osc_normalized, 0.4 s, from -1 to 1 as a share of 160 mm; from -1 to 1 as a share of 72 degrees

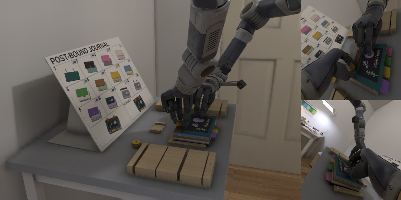R 398 -37 55, 12 70 -70, 13 69 71, 11, tips 15 35 123, 24 61 125, 6 61 126, -10 40 66, -21 39 60. L 447 36 57, 0 -1 -100, -68 74 0, 17, tips 15 -30 124, 24 -61 126, 6 -63 125, -10 -43 56, -22 -42 51. Base. Camera 281 813 414, 30 -89 -34, -95 -31 -3

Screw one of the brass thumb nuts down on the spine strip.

[0.000, 0.000, 0.000, 0.000, 0.000, 0.000, 0.08, 0.000, 0.000, 0.000, 0.000, 0.000, 0.000, 0.000, 0.000, 0.000, 0.000, 0.000, 0.000, 0.000, 0.000, 0.000, 0.005, -0.004, 0.006, 0.001, -0.006, -0.399, 0.95, 0.000, 0.000, 0.000, 0.000, 0.000, 0.000, 0.000, 0.000, 0.000, 0.000, 0.000, 0.000, 0.000, 0.000, 0.000, 0.000, 0.000, 0.000]
